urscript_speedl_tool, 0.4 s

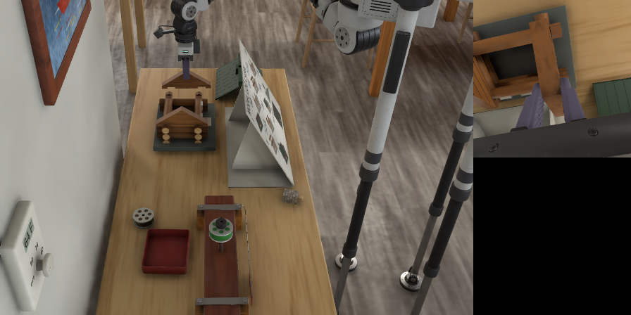R -136 927 1588, 0 100 0, -7 0 100, 22. Base. Camera 1094, 2 63 78, 100 -3 0

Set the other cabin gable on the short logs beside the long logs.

speedl(in_tool([0.012, -0.009, 0.008, 0.01, -0.01, 0.06]), a=5)
rq_move(255)
set_base([0.000, 0.000, 0.000])
